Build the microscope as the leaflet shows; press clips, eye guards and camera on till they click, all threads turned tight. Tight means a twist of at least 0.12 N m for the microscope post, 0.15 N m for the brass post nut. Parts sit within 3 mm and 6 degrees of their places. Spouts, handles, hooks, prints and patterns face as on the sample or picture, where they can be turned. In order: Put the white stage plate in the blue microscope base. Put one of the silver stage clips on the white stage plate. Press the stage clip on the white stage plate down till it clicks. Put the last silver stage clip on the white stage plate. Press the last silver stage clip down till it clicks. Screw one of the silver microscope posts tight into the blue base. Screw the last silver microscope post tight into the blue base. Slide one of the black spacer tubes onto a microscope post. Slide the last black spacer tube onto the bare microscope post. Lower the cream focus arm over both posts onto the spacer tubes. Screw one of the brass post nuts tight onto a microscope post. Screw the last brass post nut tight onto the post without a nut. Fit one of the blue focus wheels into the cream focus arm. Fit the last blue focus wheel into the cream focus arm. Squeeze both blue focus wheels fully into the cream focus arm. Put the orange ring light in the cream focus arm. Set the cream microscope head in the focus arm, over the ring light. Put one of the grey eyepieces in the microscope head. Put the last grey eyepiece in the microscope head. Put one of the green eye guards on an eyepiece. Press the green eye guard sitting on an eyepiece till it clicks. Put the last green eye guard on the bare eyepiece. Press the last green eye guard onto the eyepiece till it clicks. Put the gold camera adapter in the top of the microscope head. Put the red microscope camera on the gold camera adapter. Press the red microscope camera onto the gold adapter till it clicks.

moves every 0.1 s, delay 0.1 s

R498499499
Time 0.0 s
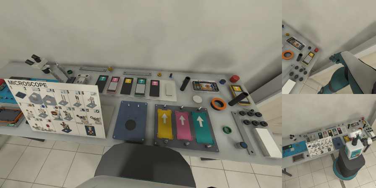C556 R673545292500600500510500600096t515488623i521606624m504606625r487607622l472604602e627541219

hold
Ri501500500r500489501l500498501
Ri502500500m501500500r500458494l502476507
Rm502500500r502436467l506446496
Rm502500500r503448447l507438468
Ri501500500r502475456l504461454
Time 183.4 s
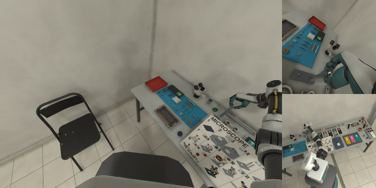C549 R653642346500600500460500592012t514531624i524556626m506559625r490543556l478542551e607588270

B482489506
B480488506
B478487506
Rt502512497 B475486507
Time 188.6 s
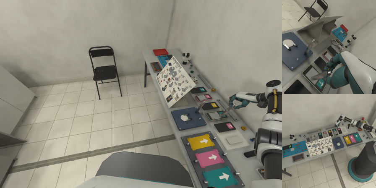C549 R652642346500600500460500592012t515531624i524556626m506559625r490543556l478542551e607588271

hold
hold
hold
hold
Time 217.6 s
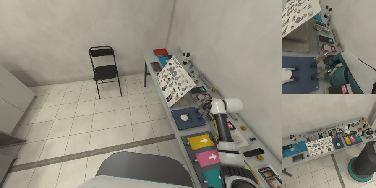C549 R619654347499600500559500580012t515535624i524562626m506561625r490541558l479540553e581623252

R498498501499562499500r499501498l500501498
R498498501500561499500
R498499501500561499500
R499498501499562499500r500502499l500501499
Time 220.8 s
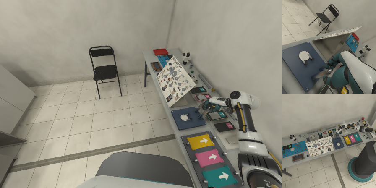C549 R620654347501600500435501576020t515529624i524565625m506565625r490540566l479539559e599606261

R498497500500459500500
R498497500500466500500
R498498499500474500500
R498497499500484500500
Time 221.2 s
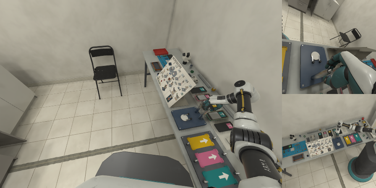C549 R619654347500600500407500538020t515529624i524565625m506565625r490540566l479539559e595595280

hold
hold
hold
hold
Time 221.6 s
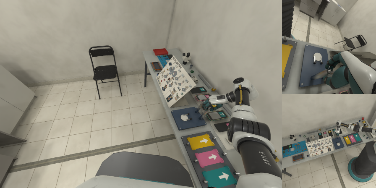C549 R619654347500600500405500532020t515529624i524565625m506565625r490540566l479539559e594592283

R499498497500505499500t500502500i500497500m500497500
R499498497500511499500t500505500i500495500m500495500
R499498497500521499500i500495500m500495500
R499497497500530500500t500505500i500499500m500499500
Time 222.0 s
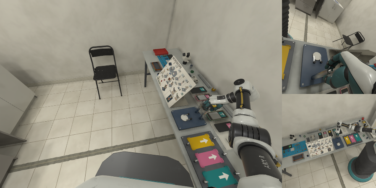C549 R620654347501600500410501544015t515532625i524562626m506562626r490540566l479539559e596598275

R499498497501535500500t500502499i499497499m500497499
R499498497501541500500t501508497i499495498m500494497r500500499l500500499
R498498499501546500500t502512495i498491497m500489495r500500497l500500497
R498498499501545500500t502514495i498491497
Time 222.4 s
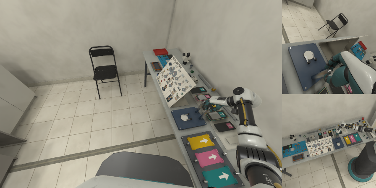C549 R619654346501600499444501583012t514534624i524561625m506563626r490540564l479539558e599608257

R498497499501535500500r500500497
R499497499501525500500r500500497l501501498
R499497499501519500500t503513496l501501498
R499497499501517500500r500500497l501501498
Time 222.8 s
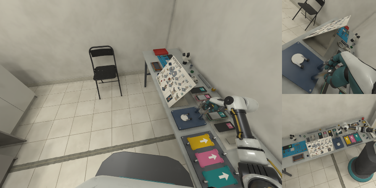C549 R619654346500600500479500598012t515534624i524561625m506562626r490540561l479540555e598612249

R499497499500517500500t502511497i499493498r500501497l500500498
R499497499500517500500t502513496i499492498l500500498
R499497499500520500500r500501498l500500498
R498498499500532499500t502511497i498493498r500501498l500501498
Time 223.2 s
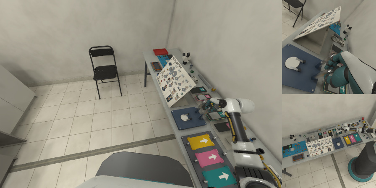C549 R619654346500600500498500600012t515534624i524561626m507562626r490541558l479540553e596615247

R498498499500546499500t502508498i498494498m499492497
R498498499500555499500r499501499
R498498499500559500500t502510497r499501499
R499498499500561500500t501512496i499492497m500491496
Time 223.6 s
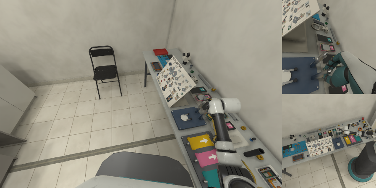C549 R619654347500600500563500578012t516534624i524561626m506561626r490542556l478541551e580623252

R499498499500562500500t501513496i498491497r500501499
R499498499499562499500
R499498500499562499500
R499498500499561499500
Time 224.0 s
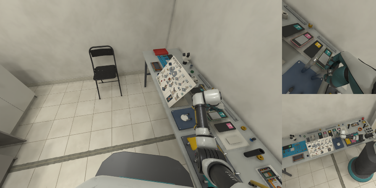C549 R619654347500600500598500518012t515534624i524561625m506561625r490543556l478541551e569623264

R499498499500559499500
R499498498500486500500t506514496i499494498
hold
Rt509514496
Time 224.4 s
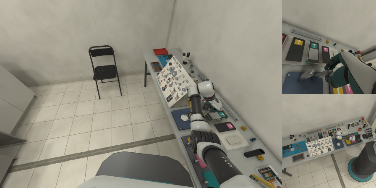C550 R619654346499600500599501490012t514533624i524560625m506560625r490543556l478541551e566618274

hold
Rt502514495i498491497m500494497
R499498501500498500500t501509497i498494498m500496498
R499498502501494500500t500502500i500499500m500499500
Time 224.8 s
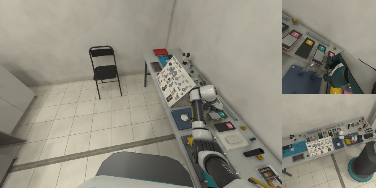C549 R619654347500600500600500500012t516534624i525561626m506559625r490543556l478541551e566620272

R500498502501487500500t500499500i500502500m500502500
R499498502501474499500t500497500i500504500m500504500
R499499501500468499500i500504500
R499499500500476500500t501498500
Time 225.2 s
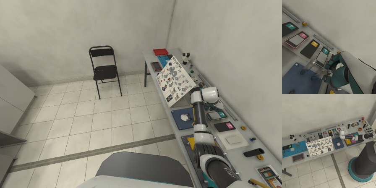C549 R619654348501600500596499528018t516531624i524565626m506563625r490543556l478541551e569622266

R499498499
R498498499501498500500
R498498499r500499502l500499502
Rt499500500i500499500m500501500r500497503l500499504
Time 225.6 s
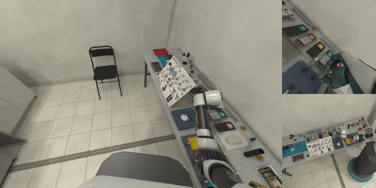C549 R619654347500600500593500537020t517529625i525566626m506564625r490542556l478541551e570623263

Rt498503500i499496500m500499501r500498510l501498507
Rt498506500i499493500m500496501l501498507
R499497498499501500500
Rt500501500i500493500l500500502
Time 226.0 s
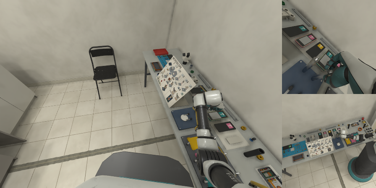C549 R619654347500600500593500536014t515532625i524560626m506562626r490540566l479539559e570623263

R499498498t500504499i500497499m500497499
Rt501513495i499493497m500492496r500500499l500501498
Rt502523491i498490495m500489494r500500497
Rt501520493i498491496m500490495l501500497
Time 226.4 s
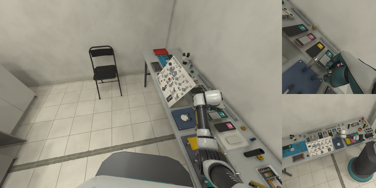C549 R619654347500600500593500536012t516533624i524559626m506561626r490540565l478539559e570623263

R499497498500501500500t501522492i497489496m499489495r500500497l501501497
R499497499500507500500r500500497
R499497499500512500500t502524491i497488496m499488495r500500497l501500498
R499497499500515500500t503525490i498487495m500487494r500500497l500500498
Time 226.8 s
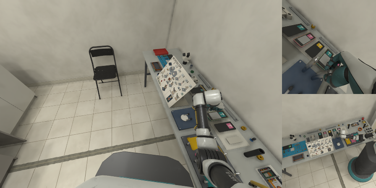C549 R619654347500600500596500529011t514534624i523559625m506561626r490540561l479540555e569622265

R499497498500516500500l500500498
R499497498500517500500r500501497l500500498
R499497498500516500500m499486494l500501498
R499497498500512500500
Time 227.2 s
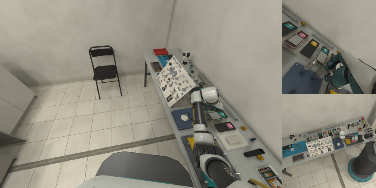C549 R619654347500600500599500511010t513534624i525557625m507562626r490541558l479540553e567621268

R499497498500508500500t507525490i497489496m498485493r500501498l500501498
R499497498500506500500
R499497498500506500500
R500497498500506499500t509525490r499502499
